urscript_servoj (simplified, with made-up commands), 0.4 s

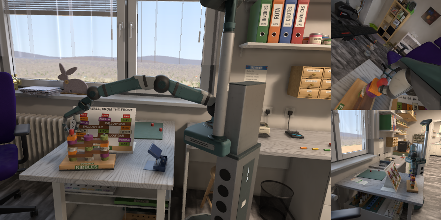R joints -50 63 43 36 5, 557 613 955, -2 5 -100, 70 72 2, 16, tips 13 31 124, 25 63 124, 7 63 125. Torso joints 613. Base. Camera -547 1021 1341, 69 -69 -23, -70 -71 4
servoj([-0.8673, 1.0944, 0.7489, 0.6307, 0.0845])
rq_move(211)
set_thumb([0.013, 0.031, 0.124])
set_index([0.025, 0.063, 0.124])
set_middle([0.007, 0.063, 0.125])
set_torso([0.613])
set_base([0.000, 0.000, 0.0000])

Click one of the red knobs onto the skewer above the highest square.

servoj([-0.8687, 1.0989, 0.7559, 0.6263, 0.0857])
rq_move(251)
set_thumb([0.018, 0.063, 0.111])
set_index([0.021, 0.047, 0.119])
set_middle([0.005, 0.046, 0.117])
set_base([0.000, 0.000, 0.0001])
